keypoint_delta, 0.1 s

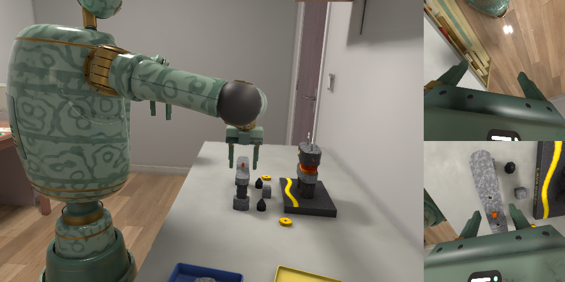R 105 317 886, 0 100 0, 99 0 -12, 62. L -218 239 1285, 0 100 0, -67 0 74, 110. Base. Camera 422, 1 26 96, 100 -2 0

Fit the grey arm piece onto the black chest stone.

R500505500501501500501501500 L500500500 B500500500
